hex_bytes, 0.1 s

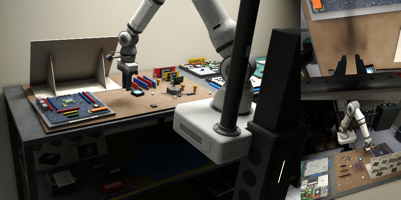R -80 492 1293, -1 100 0, -54 0 84, 23. Base. Camera 1430, 2 39 92, 100 -6 0

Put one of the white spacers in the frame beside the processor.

6BB83B820800800800CA7800800800
